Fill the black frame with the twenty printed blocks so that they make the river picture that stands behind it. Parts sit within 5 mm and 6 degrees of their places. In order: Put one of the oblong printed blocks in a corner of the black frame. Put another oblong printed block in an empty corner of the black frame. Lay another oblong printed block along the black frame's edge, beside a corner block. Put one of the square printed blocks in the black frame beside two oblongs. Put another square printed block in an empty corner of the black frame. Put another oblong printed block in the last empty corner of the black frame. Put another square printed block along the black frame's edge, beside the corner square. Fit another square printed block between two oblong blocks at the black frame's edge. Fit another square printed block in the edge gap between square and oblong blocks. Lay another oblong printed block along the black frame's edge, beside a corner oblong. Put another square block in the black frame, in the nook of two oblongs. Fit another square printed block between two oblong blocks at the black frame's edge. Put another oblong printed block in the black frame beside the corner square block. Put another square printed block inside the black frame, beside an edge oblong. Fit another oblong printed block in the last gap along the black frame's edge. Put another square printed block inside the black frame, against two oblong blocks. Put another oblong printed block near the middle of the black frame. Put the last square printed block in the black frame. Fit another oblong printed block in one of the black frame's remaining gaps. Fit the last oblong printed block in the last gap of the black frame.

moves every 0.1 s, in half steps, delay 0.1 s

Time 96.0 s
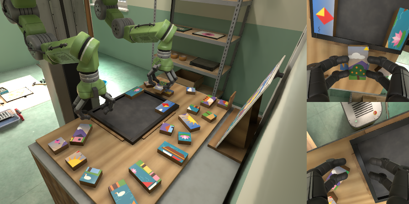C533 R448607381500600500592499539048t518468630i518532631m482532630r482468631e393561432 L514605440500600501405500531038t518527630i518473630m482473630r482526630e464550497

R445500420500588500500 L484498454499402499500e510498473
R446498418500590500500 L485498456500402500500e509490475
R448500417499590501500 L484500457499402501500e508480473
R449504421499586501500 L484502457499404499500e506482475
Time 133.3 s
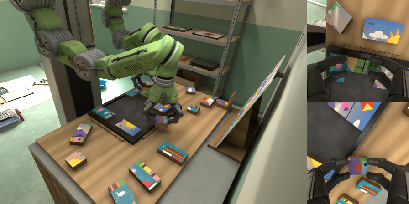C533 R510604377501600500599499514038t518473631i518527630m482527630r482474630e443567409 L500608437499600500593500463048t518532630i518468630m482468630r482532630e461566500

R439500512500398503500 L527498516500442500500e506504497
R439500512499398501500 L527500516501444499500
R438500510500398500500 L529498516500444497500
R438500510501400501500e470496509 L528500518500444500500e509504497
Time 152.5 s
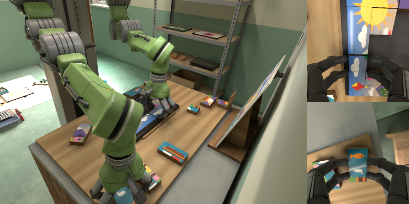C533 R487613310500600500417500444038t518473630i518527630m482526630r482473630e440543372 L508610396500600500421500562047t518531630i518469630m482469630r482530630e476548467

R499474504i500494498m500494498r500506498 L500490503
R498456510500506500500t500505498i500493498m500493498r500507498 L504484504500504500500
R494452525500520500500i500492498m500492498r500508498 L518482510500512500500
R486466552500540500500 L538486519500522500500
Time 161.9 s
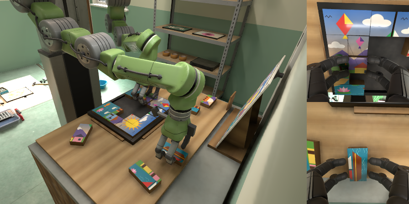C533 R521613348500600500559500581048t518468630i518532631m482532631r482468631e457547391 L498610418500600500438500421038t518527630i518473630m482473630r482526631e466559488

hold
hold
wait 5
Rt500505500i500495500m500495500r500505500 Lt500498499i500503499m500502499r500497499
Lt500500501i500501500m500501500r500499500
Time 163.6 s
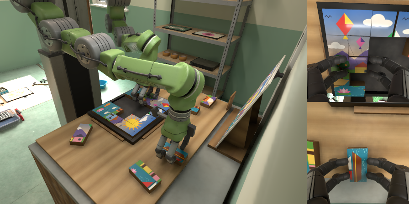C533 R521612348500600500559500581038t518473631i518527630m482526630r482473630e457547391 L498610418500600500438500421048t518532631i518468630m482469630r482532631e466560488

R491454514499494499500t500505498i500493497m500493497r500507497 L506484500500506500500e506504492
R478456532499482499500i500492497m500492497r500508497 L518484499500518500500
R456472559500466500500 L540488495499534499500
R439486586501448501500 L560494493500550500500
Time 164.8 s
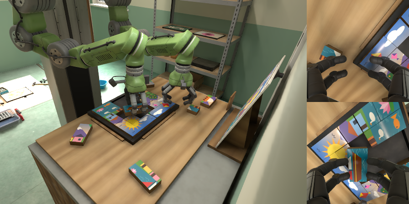C533 R486604397502600499459501591037t518473631i518527630m482526630r482473630e418562422 L534607413499600500401499511048t518532631i518468630m482469630r482532631e485559472

R419506612501432504500 L577506487499564496500
R436510589503446503500 L562508490499550496500
R456508561503462503500 L541508494499534499500
R477506531 L520504498499518499500
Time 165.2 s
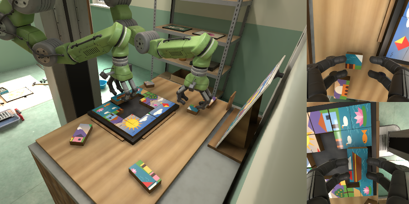C533 R471605417501600499425502566037t518473631i518527630m482526630r482473630e399565431 L548609410500600500413499550048t518532631i518468630m482469630r482532631e496559466

R491502511501494501500
L497500500
hold
hold
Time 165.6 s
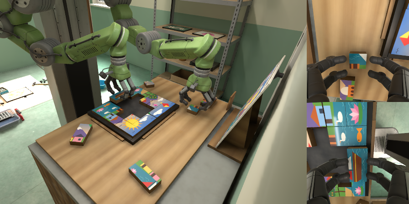C533 R469606420501600500422501562037t518473631i518526630m482526630r482473630e396565431 L550609410500600500416500554048t518532631i518468630m482469630r482532631e497559465

hold
R500500500
hold
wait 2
R499500501 L499502501
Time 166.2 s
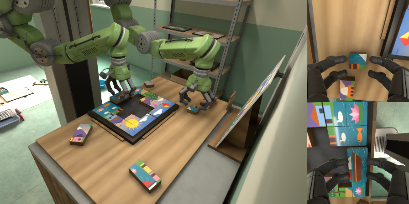C533 R470606419500600500422500562037t518473631i518526630m482526630r482473630e396565431 L550609410500600500416500554048t518532631i518468630m482469630r482532631e497559465

R500504500e506510500 L499506501e501498499
R500510500e504508499 L499510501e501504499
R499518501 L499512501
R497522503 L499510499
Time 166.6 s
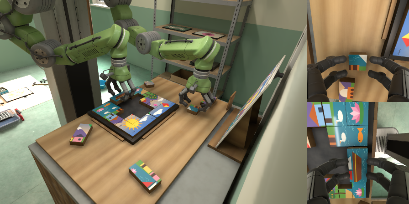C533 R470608419500600500422500562037t518473631i518526630m482526630r482473630e396566431 L550611410500600500416500554048t518532631i518468630m482469630r482532631e497559465

R496522504 L497510500
R496514504
hold
hold
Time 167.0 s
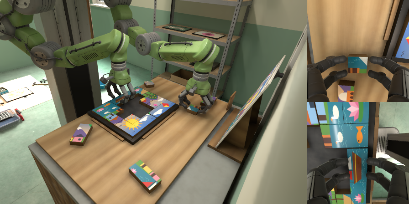C533 R469611420500600500422500562037t518473631i518526630m482526630r482473630e395568431 L550613409500600500416500554048t518532631i518468630m482469630r482532631e497561465

hold
R499500501t500503499i500496499m500496499r500504499 Lt500495500i500505500m500505500r500495500
Rt500499500i500499500m500499500r500501500
Ri500501500m500501500r500499500 Li500505500m500505500r500495500
Rt500498500i500502500m500502500r500498500 Lt500495500i500505500m500505500r500495500
Rt500497500i500503500m500503500r500497500 Lt500500499i500501499m500501499r500498499
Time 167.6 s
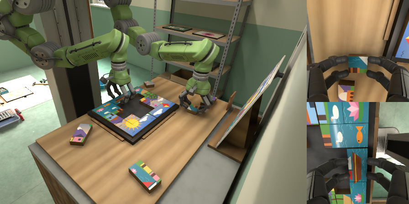C533 R469611420500600500422500562038t518472631i518527630m482527630r482473630e395568431 L550613409500600500416500554040t518528631i518472631m482473630r482528631e497561465

Rt500497500i500504500m500504500r500496500 Lt500498499i500504499m500504499r500495498
Rt500497500i500504500m500504500r500496500 Lt500498498i500505498m500505498r500495498
hold
Lt500497499
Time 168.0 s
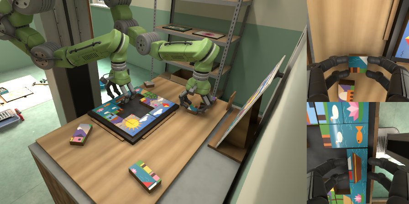C533 R469611420500600500422500562045t518469631i518530630m482530630r482469630e395568431 L550613409500600500416500554038t518527630i518473630m482473630r482526630e497561465

Li500506498m500506498r500494498
R499492501 L499490501t500496499m500507498r500493498
R499482501 L499470501i500507497m500508497r500492497
R500478492500508500500 L490454501500506500500t500495498i500508497
R501482475500524500500 L473456501500516500500
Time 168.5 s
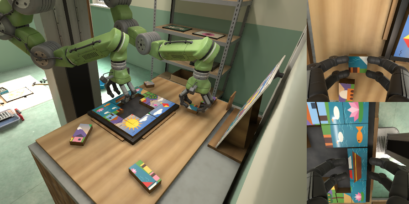C533 R469609419500600500422500563048t518468631i518532630m482532630r482468630e396567431 L550609409500600500416500554038t518527630i518473630m482474630r482527630e497558465

R501488446500552500500 L445472500500534500500
R500496419500580500500 L417486500500552500500
R496498404500596500500 L398496498501564501500
R489498402500602500500 L393500498501568501500
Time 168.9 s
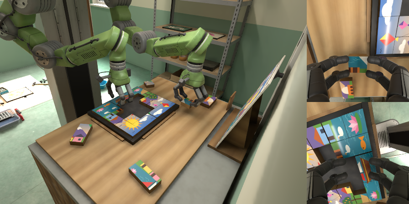C533 R470608407500600501455500589048t518468631i518532630m482532630r482468630e401568429 L537604409501600499434501575038t518527630i518473630m482474630r482527630e488561468

R482498409499602501500 L393500498501568501500e443512521
R476500415497602500500 L392500501501568501500e443504524
R469500422497602500500e509508483 L391498499501568501500e446496524
R460500427500602500500 L392500501501568501500
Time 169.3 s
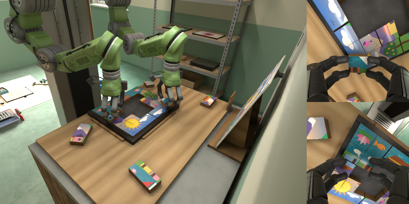C533 R467607390500600500517499599048t518468631i518532630m482532630r482468630e404570426 L518604409501600500470501595038t518527630i518473630m482474630r482527630e479563472

R455498433499604501500 L393498498501570501500
R446500438499604501500 L394502499501570501500
R440500444499602501500 L393500498500568503500
R435502449499602501500 L392502501500568503500
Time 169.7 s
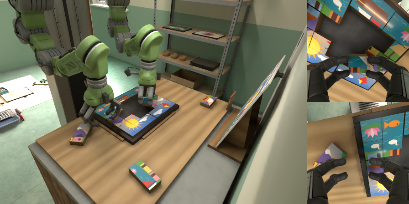C533 R458608375500600501579499561048t518468631i518532630m482532630r482468630e404572423 L496604408501600500518500598038t518527630i518473630m482474630r482526630e469565477

R437504461499590501500 L404504501501560501500
R447508473499570501500 L425508500501548501500
R464508485499544501500 L453506500501530501500
R483506494500520500500 L480504502
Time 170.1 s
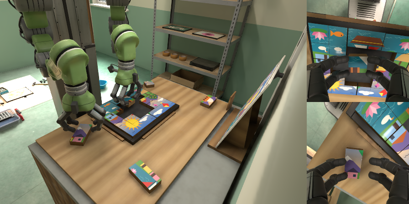C533 R445609366500600500600500498048t518468631i518532630m482532630r482468630e401575423 L476605408501600500560499580038t518527630i518473630m482474630r482526630e461567480

hold
L501500501499500501500
hold
hold
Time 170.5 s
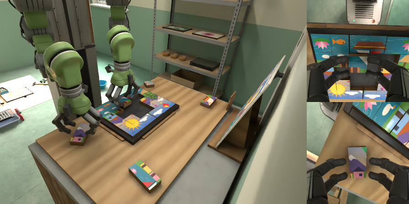C533 R444610365500600500600500493048t518468631i518532630m482532630r482468630e401575423 L475606408500600500562500579038t518527630i518473630m482474630r482526630e461567480

hold
R500498503
hold
hold
R500498503
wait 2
R500502503 L500498503500502500500
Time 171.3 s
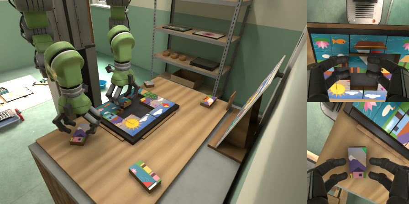C533 R444609365500600500600500493048t518468631i518532630m482532630r482468630e401575423 L475606408500600500562500579038t518527630i518473630m482474630r482526630e461567480

R499506501 L500500503
R499510501499500501500e497502503 L501510501
R499510501e499502504 L500518503e499504504
R500510503e497502503 L497520503e499504504
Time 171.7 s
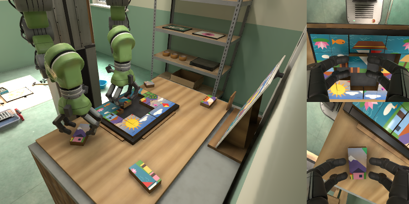C533 R444611365500600500600500493048t518468631i518532630m482532630r482468630e401575423 L475607408500600500562500578038t518527630i518473630m482474630r482526630e461568480

R500510503e497502503 L494518503
R500508503
hold
hold
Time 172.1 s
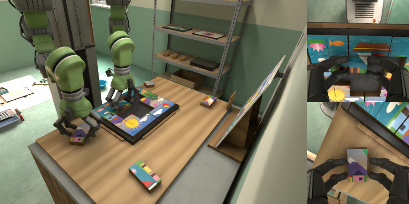C533 R444613365500600500600500493048t518468631i518532630m482532630r482468630e400576424 L474610408500600500562500578038t518527630i518473630m482474630r482526630e461569481

hold
Rt500502500i500497500m500497500r500503500 Lt500496498i500506498m500506498r500494497
Rt500504500i500495500m500495500r500505500 Lt500499499i500502499m500502499r500498499
Rt500504500 Lt500501500i500499500m500499500r500501500
Rt500505500i500495500m500495500r500505500 Lt500502500r500502500
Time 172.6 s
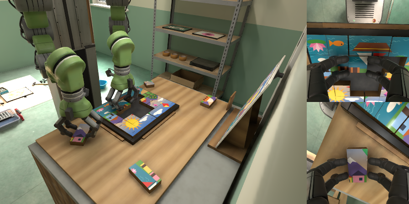C533 R444613365500600500600500493042t518471631i518529630m482529630r482471630e400576424 L474610408500600500562500578038t518527630i518473630m482473630r482527630e461569481

Rt500505500i500495500m500495500r500505500 Lt500503500i500497500m500497500r500503500
Rt500501499i500498499m500498499r500502499 Lt500504500i500495500m500495500r500505500
Rt500503498i500495498m500495498r500504498
Rr500504498
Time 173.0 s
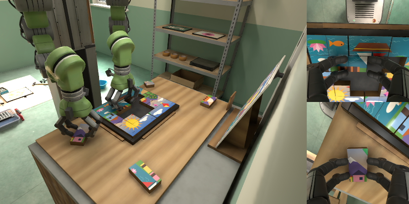C533 R444613365500600500600500493038t518473631i518527630m482526630r482473630e401576424 L474610408500600500562500578045t518531630i518470630m482470630r482530630e461569481

R500496503 L500498503
R500478503 L503488509500502500500
R501460501500498500500r500505499 L507478519500504500500
R513454504500482500500t500504499i500494498m500494498r500506498 L512482533500508500500
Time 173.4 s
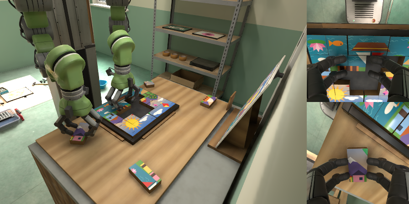C533 R444610365500600500600500493038t518473630i518526630m482526630r482473630e401575424 L475609408500600500563500578048t518532630i518468630m482468630r482532630e461568481

R525462509500462500500 L516492543500510500500
R546478514500432500500t500505498i500492497m500492497r500508497 L520498547500512500500
R562492515500410500500 L523498547500512500500
R570498518500398500500 L520500547500512500500
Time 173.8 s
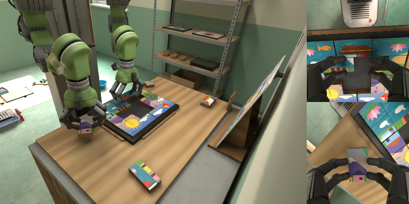C533 R451604367499600500596500528038t518473630i518526630m482526630r482473630e403568422 L478607417500600500569500573048t518532630i518468630m482468630r482532630e461568487

R567498521500394500500 L520500547500512500500
R562496524499394499500 L520500547501512499500
R559498527500394497500 L520500547501512499500
R556498529501394499500e526494495 L519500548500512500500
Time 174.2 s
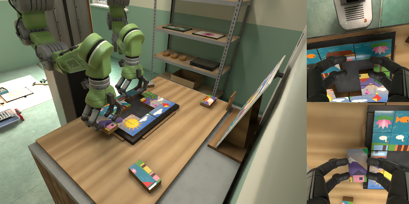C533 R464604371499600500551501586038t518473630i518526630m482526630r482473630e408565420 L483607426500600500575500567048t518532630i518468630m482468630r482532630e460569495

R555498531500396500500e527500493 L519500548501512501500
R550498532499396499500e517504498 L520500547501510501500e491484537
R549498534500394497500e523498500 L522500546501510499500
R545498538501394499500 L520500547501512499500
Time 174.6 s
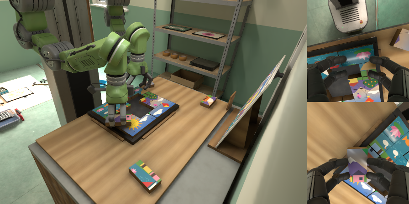C533 R476604377500600499479500598038t518473630i518526630m482526630r482473630e414564419 L487607436499600500580501560048t518532630i518468630m482468630r482532630e459569502

R542500540500394500500e521494502 L517500547500512500500
R539496540500394500500e518496505 L519498546500512500500
R536498543500396500500e517496506 L520500547501512499500
R533496546501396499500e514494509 L520498547501512499500
